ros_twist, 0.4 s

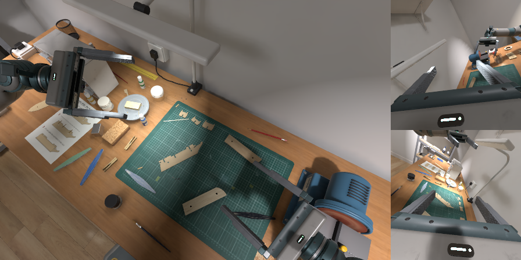R 523 -21 277, 2 96 -27, 92 9 39, 128. L 470 329 415, 64 -77 -7, -73 -57 -38, 128. Base. Camera 385 -7 763, 31 34 -89, 71 -70 -2

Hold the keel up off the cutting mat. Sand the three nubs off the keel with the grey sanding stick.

right_twist: {linear: {x: -0.030, y: 0.163, z: -0.052}, angular: {x: -0.47, y: -0.38, z: 0.53}}
right_gripper: {position: 0.128}
left_twist: {linear: {x: 0.000, y: 0.001, z: 0.000}, angular: {x: 0.00, y: 0.00, z: 0.00}}
left_gripper: {position: 0.128}
cmd_vel: {linear: {x: 0.000, y: 0.000}, angular: {z: 0.000}}
